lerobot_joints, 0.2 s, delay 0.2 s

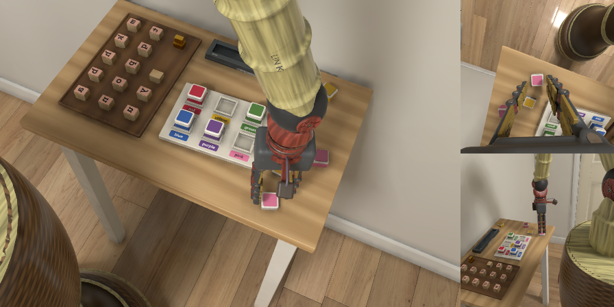R joints 49 34 39 86 0 21 -69, 383 -411 52, 0 0 -100, -33 94 0, 44. Torso joints 364. Base. Camera -11 -442 849, 48 14 -87, 35 -94 4
{"j1.pos": 49.5, "j2.pos": 34.2, "j3.pos": 39.4, "j4.pos": 85.6, "j5.pos": 0.2, "j6.pos": 20.8, "j7.pos": -69.1, "grip.pos": 33, "t1.pos": 364.3, "forward.pos": 0.0, "left.pos": 0.0, "turn_left.pos": 0.0}

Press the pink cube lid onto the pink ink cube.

{"j1.pos": 49.5, "j2.pos": 36.9, "j3.pos": 39.8, "j4.pos": 83.8, "j5.pos": 0.2, "j6.pos": 19.5, "j7.pos": -69.1, "grip.pos": 27, "t1.pos": 364.3, "forward.pos": 0.1, "left.pos": -0.2, "turn_left.pos": 0.0}
